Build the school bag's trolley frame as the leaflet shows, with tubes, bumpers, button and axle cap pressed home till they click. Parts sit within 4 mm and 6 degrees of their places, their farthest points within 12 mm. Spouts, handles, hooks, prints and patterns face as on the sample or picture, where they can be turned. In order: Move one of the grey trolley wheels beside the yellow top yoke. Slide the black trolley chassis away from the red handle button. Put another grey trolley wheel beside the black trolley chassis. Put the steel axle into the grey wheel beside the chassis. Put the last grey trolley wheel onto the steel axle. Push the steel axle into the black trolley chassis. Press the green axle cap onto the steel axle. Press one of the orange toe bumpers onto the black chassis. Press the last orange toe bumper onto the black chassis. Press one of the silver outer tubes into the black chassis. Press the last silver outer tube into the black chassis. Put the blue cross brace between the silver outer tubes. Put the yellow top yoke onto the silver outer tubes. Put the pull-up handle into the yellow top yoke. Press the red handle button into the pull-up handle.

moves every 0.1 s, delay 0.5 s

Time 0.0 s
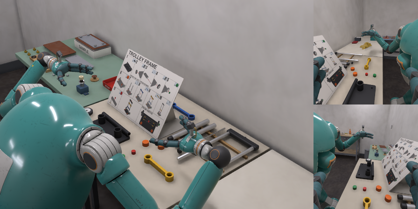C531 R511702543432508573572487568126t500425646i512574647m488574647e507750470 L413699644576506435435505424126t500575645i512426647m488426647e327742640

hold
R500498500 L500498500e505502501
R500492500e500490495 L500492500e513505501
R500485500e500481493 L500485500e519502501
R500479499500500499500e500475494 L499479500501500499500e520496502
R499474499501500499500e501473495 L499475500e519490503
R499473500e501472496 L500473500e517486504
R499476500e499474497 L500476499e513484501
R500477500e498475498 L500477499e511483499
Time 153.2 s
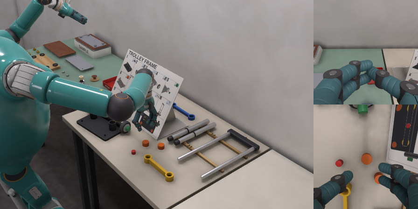C531 R488736600498600503574500568041t500471645i512529647m488528647e471668528 L408668738564564542555500417000t500510642i512503644m488503643e318683719

R499530501 Lt500489495m500508496
R500522501 Lt500493497i500505498m500505498
R500517501 Lt500501500i500499500m500499500
R500515500 Lt500505502i500496502m500496502
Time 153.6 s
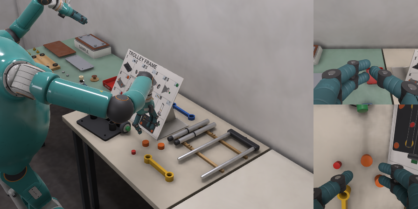C531 R488741601497600503574500568041t500471645i512529647m488528647e470671529 L408668738564564542555500417000t500514644i512499645m488499645e318683719

R500509499
hold
Lt500497499i500502499m500502499
Lt500490496i500507496m500507496
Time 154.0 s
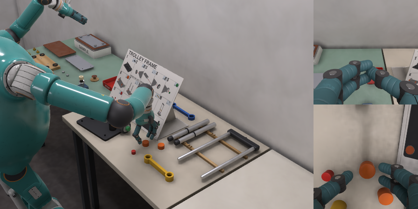C531 R488754601497600503574500568041t500471645i512529647m488528647e470677531 L408668738564564542555500417000t500509642i512502644m488502644e318683720

Rt500503500i500496500m500497500 Lt500488494i500509495m500509495
Rt500505500i500494500m500495500 Lt500491495
R501500501 Lt500498499i500502499m500503499
Rt500505500i500494500m500495500 Lt500504502i500497502m500497502
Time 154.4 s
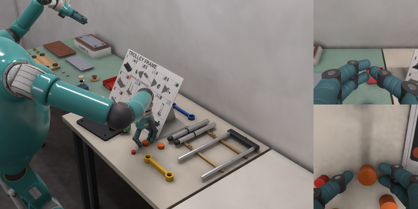C531 R488758601497600503574500568041t500471645i512529647m488528647e469679532 L408668738564564542555500417000t500514644i512499645m488499645e318683719

Rt500505500i500495500m500495500 Lt500505502i500496502
Rt500501500i500499500m500499500 Lt500504502
Rt500504499i500496499m500496499 Lt500501500i500499500m500499500
Rt500510497i500491497m500492498 Lt500494498i500505498m500505498
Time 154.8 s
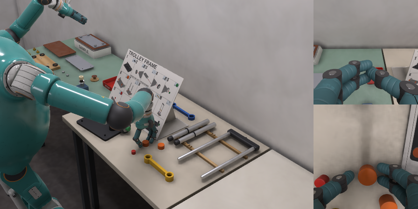C531 R488758601498600503574500568034t500474645i512525647m488525647e469679532 L408668738564564542555500417000t500509642i512502643m488502644e318683719

Rt500516494i500487495m500487496 Lt500488494i500510495m500509495
Rt500515494i500488496 Lt500489495i500509496m500508496
Rt500515494i500488496m500488496 Lt500494497i500505497m500505497
Lt500501500i500499500m500499500
Rt500514495 Lt500505502i500496502m500496502
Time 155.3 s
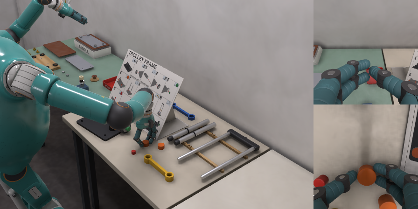C531 R488758601498600503574500568026t500478645i512520647m488521646e469679532 L408668738564564542555500417000t500514644i512499645m488499645e318683719

hold
R500493500
R499484500 Lt500497499i500502499m500502499
R492480502500504500500 Lt500490496i500507496m500507496
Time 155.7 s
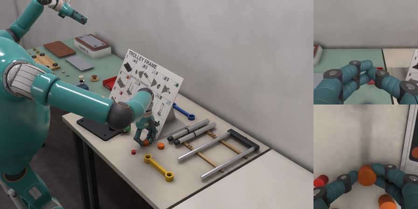C531 R488758601498600503574500568021t500481644i512518646m488519646e469679532 L408668738564564542555500417000t500510642i512502644m488502644e318683719

R482482504500508500500 Lt500488495i500509495m500509495
R471487508500513499500 Lt500491496
R464491510500516499500 Lt500498499i500503499m500503499
R460493511501518500500 Lt500504502i500497502m500498502
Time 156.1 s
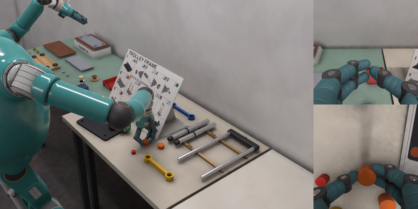C531 R488756601498600503574500568021t500481645i512518646m488519646e469678532 L408668738564564542555500417000t500514644i512499645m488499646e318683719

R460493511501518500500 Lt500505502m500497502
R459494511501518500500 Li500497501m500497501
R460494511501518500500 Lt500501500i500499500m500499500
R460493511501518500500e500510516 Lt500494497i500505497m500505497
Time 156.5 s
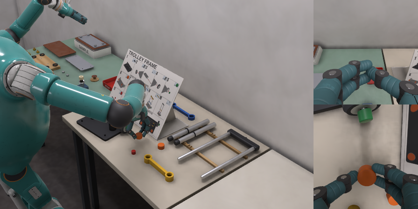C531 R478749604499600503583499556021t500481645i512518646m488519646e470676530 L408668738564564542555500417000t500509642i512502644m488502644e318683719

R461493511501518500500e500510519 Lt500488494i500509495m500509495
R467494509500515500500 Lt500489495i500508496
R475496506500512500500 Lt500494498i500505498m500505498
R486498504500507500500 Lt500501501i500500501m500500501
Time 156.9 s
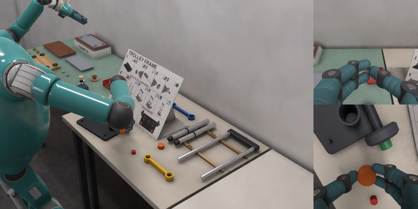C531 R460746608501600504595498532021t500481645i512518646m488519646e469679533 L408668738564564542555500417000t500513644i512499645m488499645e318683719

Lt500505502i500496502m500496502
R500500500i500490497 Lt500505502
hold
R500501500 Lt500497499i500502499m500502499
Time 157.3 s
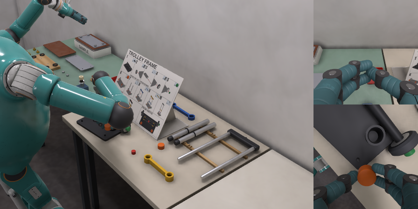C531 R445744612503600504600497508021t500481645i512518646m488519646e469684540 L408668738564564542555500417000t500509642i512502643m488502644e318683719

R498509502 Lt500490496i500508496m500508496
R496518504500500501500 Lt500488494i500509495m500509495
R497521504
R498519502 Lt500497499i500502499m500502499
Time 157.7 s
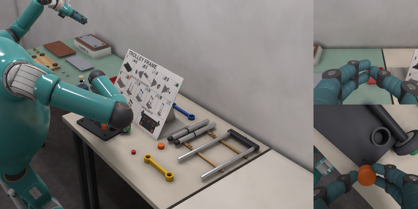C531 R443743613503600504600497504021t500481645i512518646m488519646e469686543 L408668738564564542555500417000t500514644i512499645m488499645e318683719

R499515501 Lt500504502i500497502m500497502
R499511500t500513495i500490497m500489496 Lt500505502i500496502m500496502
R500509500
R500508500 Lt500501500i500499500m500499500
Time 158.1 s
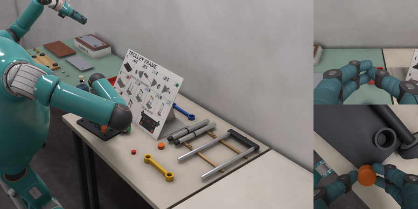C531 R442749614502600503600498504021t500481645i512518646m488519646e468688543 L408668738564564542555500417000t500509642i512502644m488502644e318683719

R499505499 Lt500494498i500505498m500505498
Lt500488495i500509495m500509495
R500502499500500500500t500513495i500489496m500487496
Lt500494497i500505497m500505497
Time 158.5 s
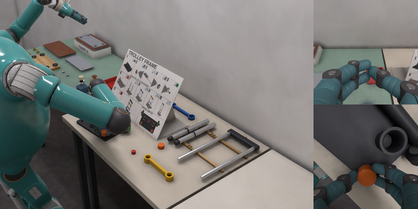C531 R441754615502600504600498504021t500481645i512518646m488519646e466692544 L408668738564564542555500417000t500513644i512500645m488500645e318683719

Rt500511496i500491497m500490497 Lt500501500i500500501m500500501
Rt500504499i500497499m500496499 Lt500506502i500496502m500496502
Rt500499500i500501500m500501500 Lt500505502
Rt500498500i500502500m500502500
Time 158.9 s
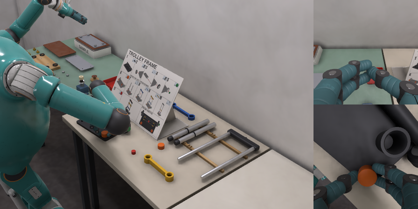C531 R441756615502600504600498504021t500481644i512518646m488520646e466693544 L408668738564564542555500417000t500509643i512502644m488502644e318683719

Rt500497500i500503500m500503500 Lt500497499i500502499m500502499
Rt500496500i500503500m500503500 Lt500490495i500508496m500508496
Ri500503500m500503500 Lt500488494i500509495m500509495
Rm500503500 Lt500491496
Rt500496501i500501500 Lt500497499i500502499m500502499
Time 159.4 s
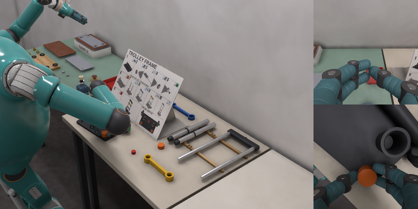C531 R441756615502600504600498504023t500480644i512519646m488521646e466693544 L408668738564564542555500417000t500514644i512499645m488499645e318683719

Lt500504502i500497502m500497502
R500500499t500496501 Lt500505502i500496502m500496502
R500491499m500499500
R501481500 Lt500501500i500499500m500499500
R507483501500500498500t500499500i500502500m500499500 Lt500493498i500505498m500505498
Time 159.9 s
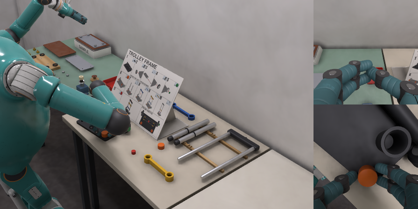C531 R441756615502600504600498504029t500478644i512523646m488524646e466693543 L408668738564564542555500417000t500509642i512502643m488502643e318683719

R514493501500500495500 Lt500488495i500509496m500509496
R515501500500500495500t500500501m500501501
R512504500500500496500 Lt500494497i500505497m500505497
R507503500 Lt500501500i500499500m500499500
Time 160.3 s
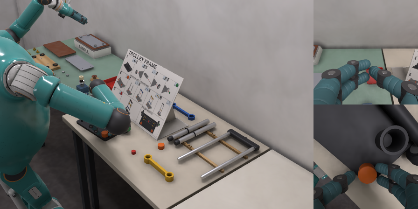C531 R441753614502600504600498504033t500474645i512523646m488525646e466692543 L408668738564564542555500417000t500514644i512499645m488499645e318683719

Lt500505502i500496502m500496502
hold
Rt500499500
Lt500497499i500503499m500503499
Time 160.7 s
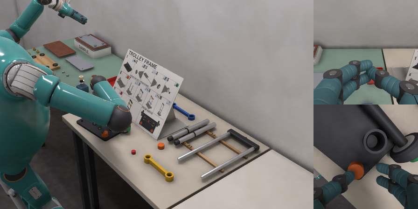C531 R447751615508600504600492504034t500474645i512525646m488525646e467689543 L408668738564564542555500417000t500509643i512502644m488502644e318683719

R501506500 Lt500490496i500508496m500508496
R500509500t500499501 Lt500488495i500509495m500509495
R500511500
R501514500t500498502 Lt500497499i500502499m500502499
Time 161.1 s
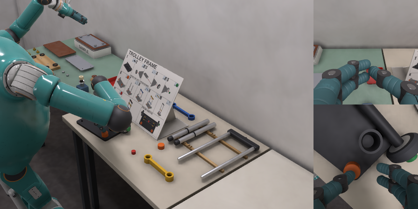C531 R448750615508600504600491505034t500474645i512525646m488526647e468689543 L408668738564564542555500417000t500514644i512499646m488499646e318683719

R502516500t500496502 Lt500504501i500497501m500497501
R503518500t500495503 Lt500505502i500496502m500496502
R504518500t500494504 Lm500497501
Rt500492505 Lt500501500i500499500m500499500
R502501501500500500500t500490506i500501500m500501500 L503501501t500493497i500505497m500505497
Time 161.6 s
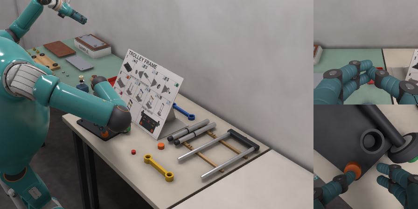C531 R447751615508600504600492505032t500476644i512525646m488526647e467689543 L407668737564564542555500417000t500509643i512502644m488502644e318683719

Rt500489506 Lt500488494i500509495m500509495
Rt500489504
Lt500492496m500507497
Rt500491502
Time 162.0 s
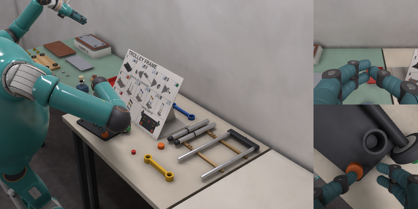C531 R447752615506600504600493505030t500478642i512525646m488526647e467690543 L407668737564564542555500417000t500513644i512499645m488499645e318683719

R498504500 Lt500493497
R499503500
Rt500491501 Lt500496499i500503499m500503499
R498502499501501498500 Lt500503501i500498501m500497501
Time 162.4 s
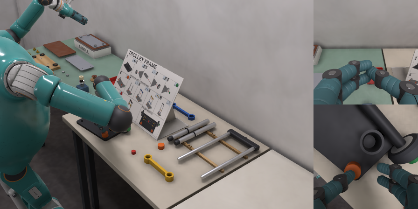C531 R448751615505600504600495506035t500474646i512526647m488526647e468689543 L408668738564564542555500417000t500509642i512502644m488502643e318683719

R498501498501502497500 Lt500506502i500496502m500496502
Rt500494500
R499502499500500499500t500497500 Lt500503501i500498501
Lt500495498i500504498m500504498
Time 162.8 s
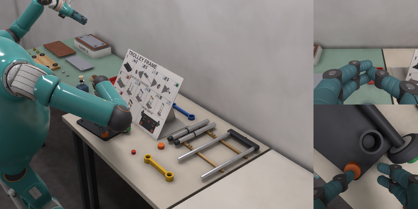C531 R448751615506600504600494506036t500473647i512526647m488526647e468689543 L408668738564564542555500417000t500509642i512502643m488502644e318683719

Rt500499500 Lt500488495i500508496m500508496
R497502500t500501500 Lt500488495i500509496m500509496
R492502499499500502500 Lm500507496
R487502499499499504500t500502500 Lt500498500i500501500m500501500
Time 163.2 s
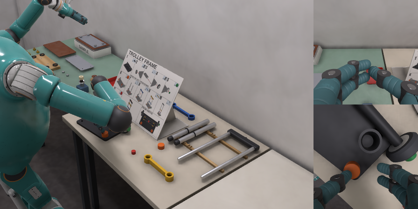C531 R448750615509599505600491504041t500468647i512526647m488526647e467689543 L408668738564564542555500417000t500514644i512499645m488499645e318683719

R485501500500499505500t500503499 Lt500505502i500496502m500496502
R486502500500500504500
R492508500500500503500
R498512500t500501500 Lt500499499i500501499m500501499
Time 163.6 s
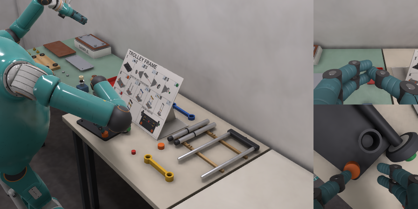C531 R448750615509599505599490504040t500469646i512526647m488526647e467689543 L408668738564564542555500417000t500509642i512502644m488502644e318683719

R500513500t500501500 Lt500492497i500506497m500506497
R500512500 Lt500488495i500509495m500509495
R500507500
Lt500495498i500504498m500504498
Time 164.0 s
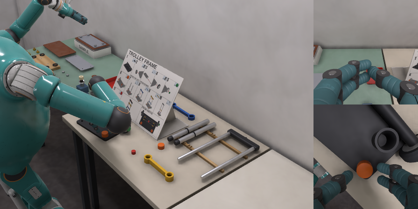C531 R442751614503600504600496505038t500471646i512526647m488526647e467691543 L408668738564564542555500417000t500512644i512500645m488500645e318683719

Lt500502501i500499501m500499501
Lt500505502i500496502m500496502
Rt500505500i500495500m500496500 Lm500497501
Li500498501
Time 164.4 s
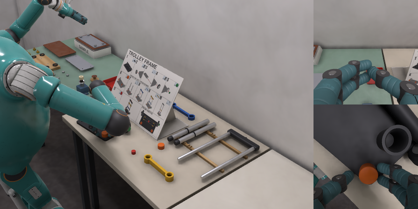C531 R441756614502600504600498505037t500472646i512526647m488526647e465694543 L408668738564564542555500417000t500510643i512502644m488502644e318683719

Rt500505500 Lt500496498i500504498m500503498
Rt500500499i500496500 Lt500489495i500508496m500508496
Ri500500499m500495500 Lt500488494i500509495m500509495
Lt500491496m500507497
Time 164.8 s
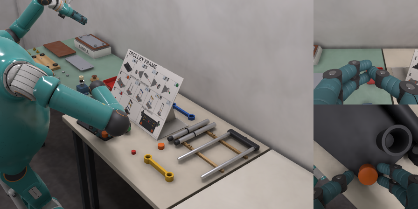C531 R441756614502600504600497505036t500472646i512526647m488526646e465694543 L408668738564564542555500417000t500511644i512501645m488501645e318683719

Rt500506499i500496499m500498500 Lt500499499i500501499m500501499
Rt500513497i500491498m500493498 Lt500505502i500496502m500496502
Rt500520494i500486496m500487496
Rt500520493i500486496m500486496
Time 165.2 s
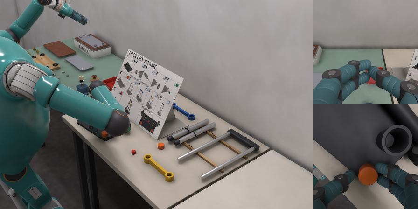C531 R441756614502600504600497505033t500474646i512523647m488526646e465694543 L408668738564564542555500417000t500511643i512501644m488501644e318683719

Rt500519493i500484495 Lt500499500i500501500m500501500
Lt500492497i500506497m500506497
Lt500488494i500509495m500509495
Lt500490495m500508496
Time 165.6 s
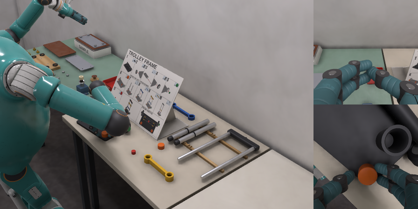C531 R441756614503600504600497505032t500474645i512522646m488525646e465694543 L408668738564564542555500417000t500511643i512501644m488501644e318683719

Lt500495498i500504498m500504498
Lt500502501i500499501m500499501
R500501500 Lt500505502i500496502m500496502
R500499500
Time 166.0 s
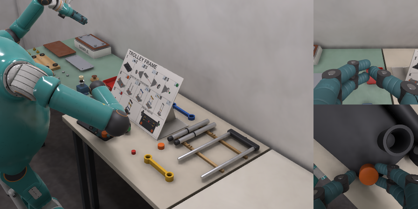C531 R441756614502600504600498505029t500476645i512522646m488521645e465694543 L408668738564564542555500417000t500512644i512500645m488500645e318683719

R501497500 Li500498501m500498501
R501496500 Lt500497499i500502499m500502499
R501496500t500519493m500492498 Lt500491496i500507496m500507496
Lt500488495i500509495m500509495
Lt500492497i500507497m500507497
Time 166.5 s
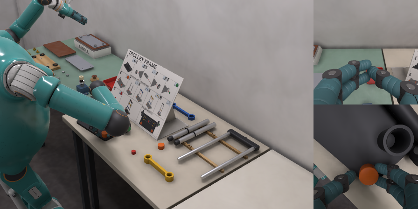C531 R441756614502600504600498505029t500476645i512522646m488521645e465694543 L408668738564564542555500417000t500512643i512500645m488500645e318683719

Lt500499500i500501500m500501500
Lt500505502i500497502m500497502
hold
hold
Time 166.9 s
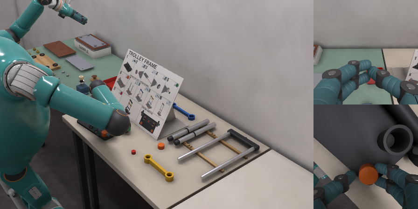C531 R441755614502600504600498505028t500476645i512522646m488520645e465693543 L408668738564564542555500417000t500510643i512501644m488501644e318683719

Lt500499499i500501499m500501499
Lt500492497i500506497m500506497
R500500500 Lt500488494i500509495m500509495
R500502500 Lt500490495
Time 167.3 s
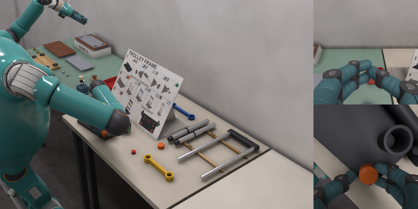C531 R441755614502600504600498505028t500476645i512522646m488520646e466693543 L408668738564564542555500417000t500511644i512501645m488501645e318683719

R499503500 Lt500497499i500502499m500502499
R499503500 Lt500504502i500497502m500497502
R500503500 Lt500505502i500496502m500496502
hold
